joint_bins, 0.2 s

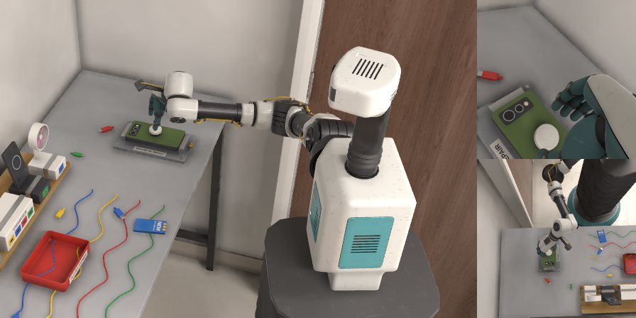R joints 7 61 94 25 -82 90, 436 -630 957, 22 3 -97, 13 -99 0, 52, tips 14 14 125, 21 80 125, 4 80 125, -12 81 122, -27 83 109. Torso joints 357. Base. Camera 378 1009 2230, -9 -75 -65, -100 6 7

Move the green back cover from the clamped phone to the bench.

123 122 123 122 136 128 132 129 129 128 128 128 128 128 127 128 128 128 128 128 127 127 128 128 128 128
